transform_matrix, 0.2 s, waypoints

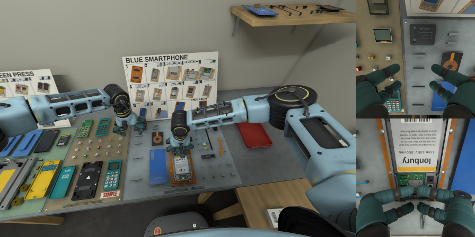R 431 -57 14, 8 0 -100, 1 100 0, 3, tips 19 -10 107, 19 9 107, -19 10 109, -19 -10 109. L 512 155 75, 1 0 -100, -1 -100 0, 54, tips 19 35 118, 19 -35 118, -19 -35 118, -19 35 118. Base. Head -8 50. Camera 129 -10 600, 64 -8 -77, -13 -99 0
right matrix: -0.997 0.008 0.079 0.431 0.008 1.000 -0.002 -0.057 -0.079 -0.001 -0.997 0.014; gripper: 0.003; thumb: 0.019 -0.010 0.107; index: 0.019 0.009 0.107; middle: -0.019 0.010 0.109; ring: -0.019 -0.010 0.109
left matrix: 1.000 -0.007 0.006 0.512 -0.007 -1.000 -0.002 0.155 0.006 0.002 -1.000 0.075; gripper: 0.054; thumb: 0.019 0.035 0.118; index: 0.019 -0.035 0.118; middle: -0.019 -0.035 0.118; ring: -0.019 0.035 0.118
base: 0.000 0.000 0.000
head: -0.131 0.872

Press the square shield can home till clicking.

right matrix: -0.996 0.009 0.085 0.431 0.009 1.000 -0.003 -0.056 -0.085 -0.002 -0.996 0.013; gripper: 0.007; thumb: 0.019 -0.011 0.110; index: 0.019 0.012 0.110; ring: -0.019 -0.011 0.109
left matrix: 1.000 -0.007 0.005 0.512 -0.007 -1.000 -0.001 0.155 0.005 0.001 -1.000 0.075
